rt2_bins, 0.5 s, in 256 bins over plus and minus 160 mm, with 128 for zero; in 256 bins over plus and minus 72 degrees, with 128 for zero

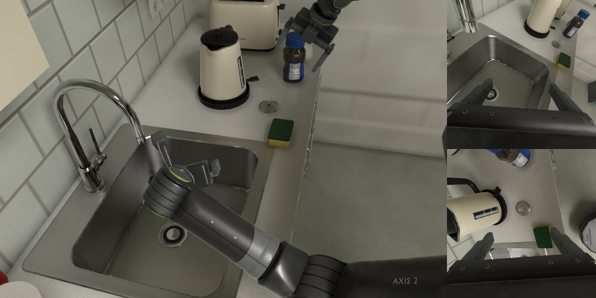R 438 -507 1127, 40 -10 -91, -89 21 -41, 110. L 611 -65 1080, 18 -77 -62, -91 -37 19, 110. Camera 348 437 1675, 24 -68 -69, -96 -27 -7

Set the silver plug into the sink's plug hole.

0 150 109 90 98 136 171 0 128 128 128 128 128 128 0
